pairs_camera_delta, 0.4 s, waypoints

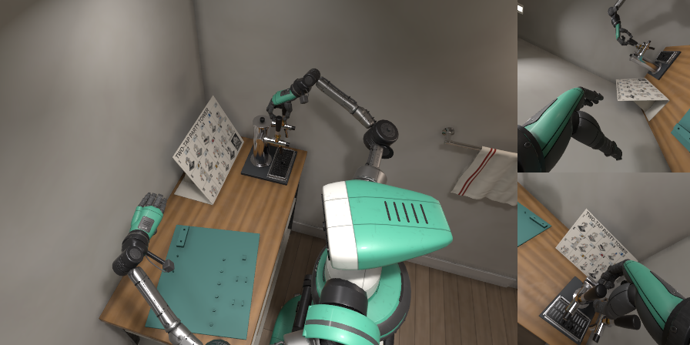R 84 -224 1439, -2 65 76, -99 -12 8, 30, tips 16 24 124, 23 69 125, 6 68 125, -10 40 66, -22 39 59. L -322 138 1085, -26 3 97, -40 91 -13, 96, tips 15 12 123, 21 -106 124, 4 -106 125, -13 -107 122, -28 -104 102. Base. Camera 2084, 2 -65 -76

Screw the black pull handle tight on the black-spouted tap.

R: position x=-2 y=+1 z=-2 rotation rx=+0.1 ry=+0.0 rz=+0.0 thumb thumb_x=+0 thumb_y=+0 thumb_z=+0 index index_x=+0 index_y=+0 index_z=+0 middle middle_x=+0 middle_y=+1 middle_z=+0 little little_x=+0 little_y=+0 little_z=+0 | L: position x=-1 y=+1 z=+0 rotation rx=+0.3 ry=+0.1 rz=-0.2
